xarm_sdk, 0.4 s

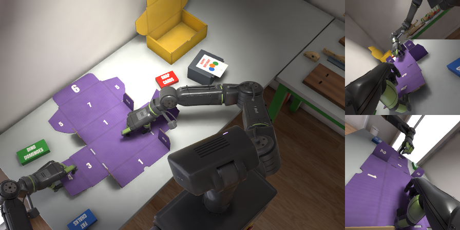R 475 -61 7, 9 22 -97, 33 91 24, 30, tips 16 15 107, 16 78 108, 6 43 75, -10 40 66, -22 39 59. L 481 234 35, -1 -39 -92, 1 92 -39, 31, tips 17 -14 107, 16 -77 108, 6 -43 74, -10 -40 66, -21 -39 60. Base. Camera -113 264 1234, 39 -35 -85, -66 -75 0
right.set_servo_cartesian([475.1, -61.3, 7.2, 166.4, 0.5, 160.2])
right.set_gripper_position(267)
right.move_thumb(15.9, 15.2, 107.2)
right.move_index(16.0, 77.5, 107.5)
right.move_middle(6.4, 43.3, 74.7)
right.move_ring(-9.6, 40.1, 65.6)
right.move_little(-21.6, 38.8, 59.5)
left.set_servo_cartesian([480.8, 234.4, 35.0, -157.3, -0.1, 179.4])
left.set_gripper_position(276)
left.move_thumb(16.6, -14.1, 107.4)
left.move_index(16.0, -77.4, 107.8)
left.move_middle(6.4, -43.2, 74.3)
left.move_ring(-9.7, -40.3, 66.4)
left.move_little(-21.4, -39.0, 59.8)
base.move(0.0, 0.0, 0.0)

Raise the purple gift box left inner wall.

right.set_servo_cartesian([472.9, -61.6, -1.0, 165.9, 0.0, 160.4])
right.set_gripper_position(278)
right.move_thumb(16.7, 13.9, 107.7)
right.move_index(16.0, 77.8, 107.7)
right.move_middle(6.5, 43.2, 74.5)
right.move_ring(-9.7, 40.2, 65.9)
right.move_little(-21.4, 38.8, 59.4)
left.set_servo_cartesian([479.5, 175.4, 71.9, -147.4, -0.2, 179.2])
left.set_gripper_position(244)
left.move_thumb(15.5, -17.1, 106.5)
left.move_index(16.0, -77.1, 108.0)
left.move_middle(6.4, -43.2, 73.6)
left.move_ring(-9.7, -40.4, 66.5)
left.move_little(-21.0, -39.0, 59.0)
base.move(-0.1, -0.1, 0.0)
